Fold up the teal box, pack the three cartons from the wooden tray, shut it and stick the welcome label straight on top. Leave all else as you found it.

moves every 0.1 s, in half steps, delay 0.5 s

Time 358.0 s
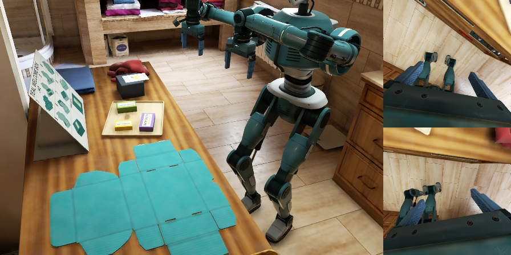C533 R501640630500600499436501577110e518611699 L548634559500600500435500576110e598585503

hold
B501501499
B502504498
B504508496
B506512493
B509515490
B511519488
B513523487
B515526485
B516528483
B518531481
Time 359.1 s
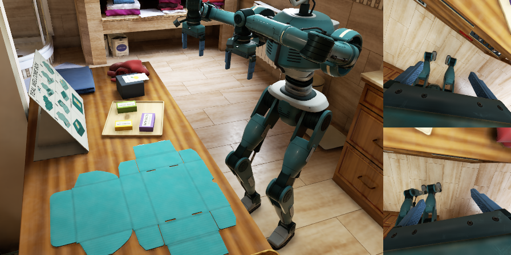C533 R502640628500600499436501577110e520611697 L548634556500600500436500577110e597585500

B519534479
B520536478
B521537478
B522538477
B523539476
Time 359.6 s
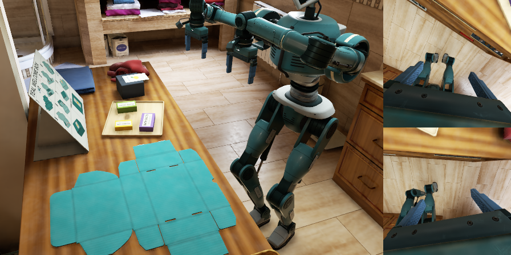C533 R506640620500600499441501580110e527611688 L548634546500600500440500580110e594585488

B523539476
B523539476
B522539477
B522539477
B522538477
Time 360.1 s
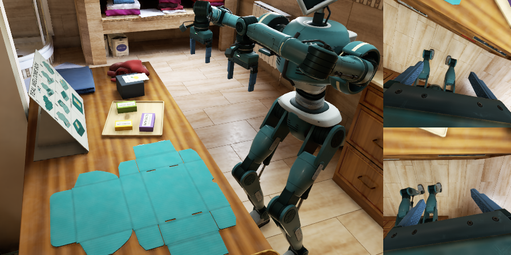C533 R511640608500600499447501585110e537611674 L546634531500600500447500585110e588585469

B521536478
B520534479
B518531481
B516529483
B515526484
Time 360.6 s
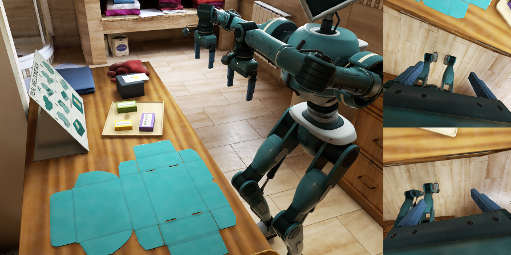C533 R515640594500600499455501589110e547611658 L543634514500600500454500589110e579585449

B513523486
B512520488
B509517490
B507513492
B505509494
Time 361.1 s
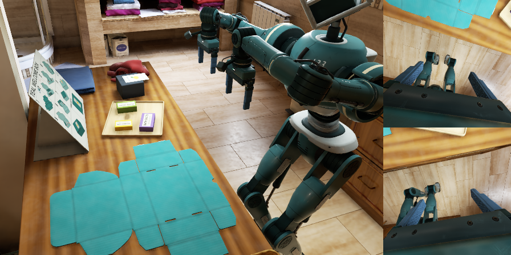C533 R517640582500600499461501592110e554611643 L540634500500600500461500592110e571585432

B503505497
hold
hold
hold
R487508471500500502500 L484512477500500502500
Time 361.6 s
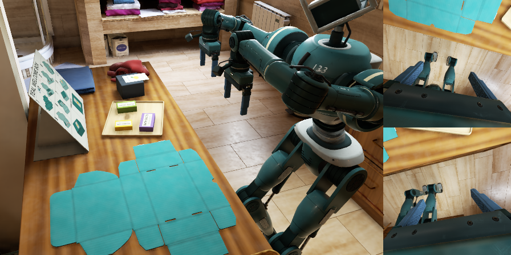C533 R518640575500600499465501594110e557611635 L537634492500600500465500594110e566585423

R474518440499500504500e425564454 L465526449499500506500
R461526412497500506500e412556437 L447540425497500508500
R455528400497500508500e417528432 L443544414496500509500
R453530392496500509500e420508428 L439546409496500511500
R453530390496500509500e429490432 L438546407496500511500
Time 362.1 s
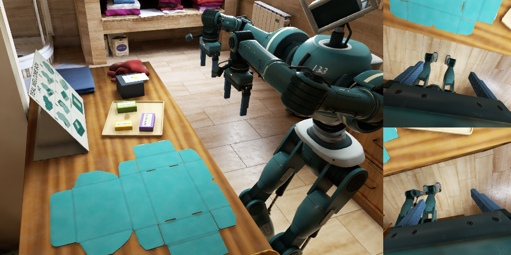C533 R518640574500600499466501594110e558611634 L537634491500600500465500594110e565585422

R453532390496500509500e435482431 L436548407496500511500
R453532390496500509500e440486426 L436548407496500511500
R453530392496500509500e446506417 L438546409496500511500
R451530389494500509500e452516410 L438546409496500511500
R453534390495500507500 L438548409496500511500
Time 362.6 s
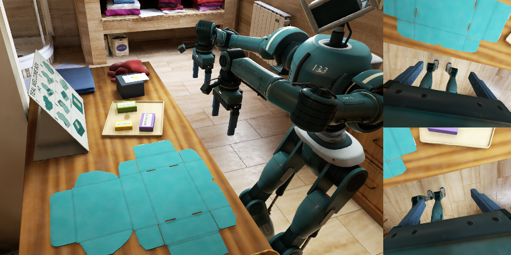C533 R509646552495600498466501594110e537622618 L525644473493600497465500594110e569591412

R453532392496500509500 L438546409496500511500
R453530392496500509500 L441542412496500511500
R453530390494500509500 L446540421496500509500
R451534389494500509500 L455532437497500508500
R451534389496500509500 L468522455499500506500
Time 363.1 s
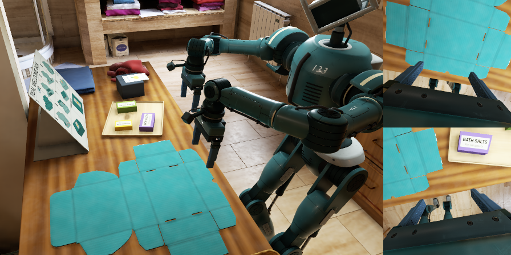C533 R497654524487599495466500594110e522621597 L508656448484598494465500594110e574599403

R455532394497500508500 L484512477499500504500
R459528405497500508500
R465522424497500508500
R475516447497500506500
R485510471
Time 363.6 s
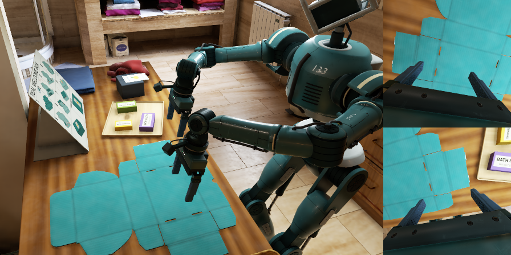C533 R485662495480598493466500594110e515623571 L494667427476597491466500594110e575606401

hold
hold
hold
R500500500
R498506500 L498504500
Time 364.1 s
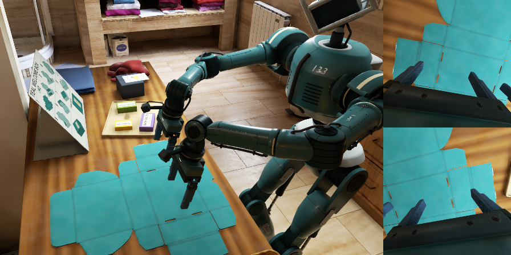C533 R475669472474596491466499594110e516623547 L492669424475596491466500594110e575607401

R492530497 L494530497
R487560494 L489558496
R483576493 L487576494500500500500
R483576493 L487572494
R489560496 L493556495
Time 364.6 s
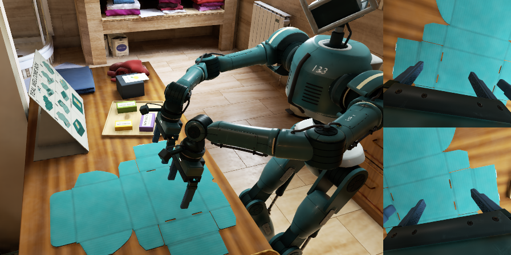C533 R475669472474596491466500594110e516623547 L492669424474596491466500594110e575607401

R494542497 L494540497
R496528499 L498530500
R502524500 L502524502
R517514507 L517514505
R534514514 L532506512
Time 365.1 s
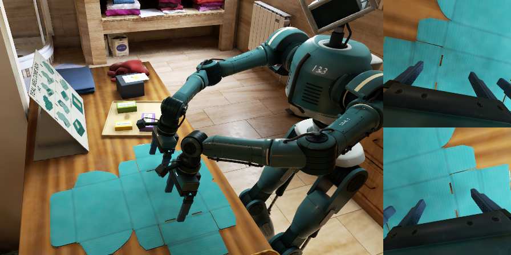C533 R472683470474596491466500594110e518629544 L490682423475596491466500594110e573614404

R557514523e496522544 L554506518
R570514527501500496500e499528551 L569506525
R582514531503500492500 L580508527503498494500
R586516532504500491500 L584508530504498491500
R588516532505500485500 L586508530505498487500
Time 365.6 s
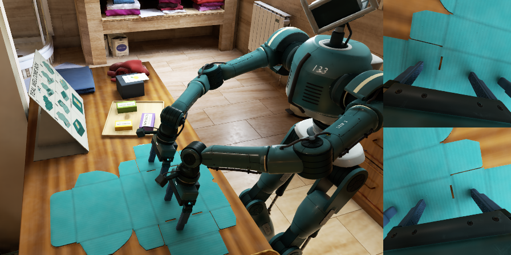C533 R472689470473596490465500594110e519632543 L490689423474596490466500594110e572618404

R589516535508498479500 L588508531508500481500e524490480
R587518534509500473500 L586510530509500475500
R583518534512500470500 L582510529509498471500
R572518528511500472500 L569510525511498474500
R555516520509500475500 L552510518508500477500
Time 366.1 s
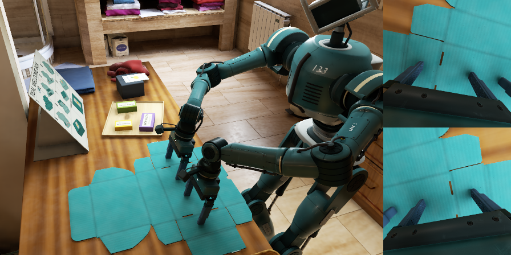C533 R488689476475596491465500594110e518636555 L506689429476597491465500594110e581616396

R534516512507500483500 L533508510505500485500
R517514507
hold
hold
hold
